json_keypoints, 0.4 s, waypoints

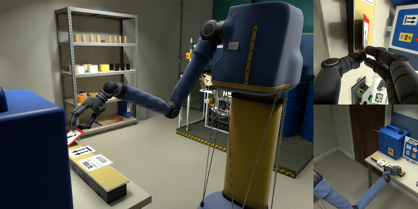R 945 -424 104, 78 -4 -63, 63 -3 78, 0, tips 0 -10 175, 15 7 177, -15 7 177. Base. Camera 1397 573 482, -69 -68 -25, -71 71 1
{"arm": {"points": [851.6, -419.2, 179.4, 938.7, -423.6, 96.4, 951.2, -424.2, 111.9], "thumb": [0.0, -9.7, 175.2], "index": [15.2, 7.1, 176.7], "middle": [-15.2, 7.5, 177.4]}, "base": [0.0, 0.0, 0.000]}

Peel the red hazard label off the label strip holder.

{"arm": {"points": [830.2, -387.3, 211.4, 935.6, -393.8, 153.5, 943.8, -391.5, 171.6], "thumb": [0.0, 9.7, 164.9], "index": [15.2, -7.0, 170.4], "middle": [-15.2, -8.5, 170.0]}, "base": [0.1, 0.0, 0.001]}
